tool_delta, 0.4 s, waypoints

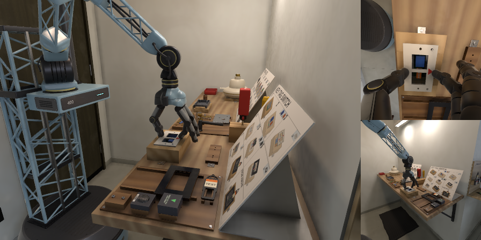R -38 313 823, 0 100 0, 97 0 -24, 56, tips 0 -42 176, 30 95 176, 0 38 178, -30 97 176. Base. Camera 384, 0 30 95, 100 1 0

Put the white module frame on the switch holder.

R500500501500500500588t500453501i500525484m500549501r500523486 B500500500
